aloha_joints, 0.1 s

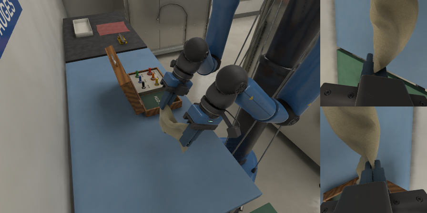R joints -34 8 123 -19 -109 -59, 474 -31 229, 46 -6 -88, 88 -10 47, 6. L joints -12 3 130 -2 -105 -86, 494 139 229, 47 -5 -88, -88 10 -47, 6. Torso joints 754. Base. Camera 716 393 691, -34 -64 -69, -88 48 -1
[-0.204, 0.056, 2.260, -0.043, -1.827, -1.497, 0.06, -0.598, 0.144, 2.148, -0.332, -1.896, -1.031, 0.07, 0.754, 0.000, 0.000, 0.000]

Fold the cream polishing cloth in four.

[-0.205, 0.055, 2.261, -0.043, -1.825, -1.496, 0.04, -0.597, 0.145, 2.148, -0.332, -1.897, -1.032, 0.03, 0.754, 0.000, 0.000, 0.000]
